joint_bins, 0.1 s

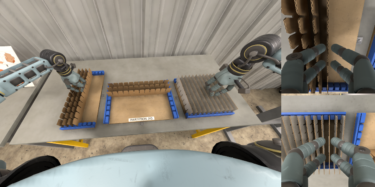R joints 23 97 -20 123 -83 89 120, 364 -378 202, 0 0 -100, -1 100 0, 9, tips 19 -12 131, 19 13 131, -19 13 131, -19 -13 131. L joints 78 61 -87 88 -95 82 -63, 508 352 98, 0 0 -100, 0 -100 0, 9, tips 19 13 131, 19 -12 131, -19 -13 131, -19 13 131. Torso joints 737. Base. Head -4 57. Camera 123 -5 592, 54 -4 -84, -7 -100 0

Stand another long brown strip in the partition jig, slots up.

128 128 128 128 128 128 128 21 128 128 128 128 128 128 128 128 128 128 128 128 125 127 127 126 127 125 128 20 128 128 128 128 128 128 128 128 128 128 128 128 128 128 128 128 128 128
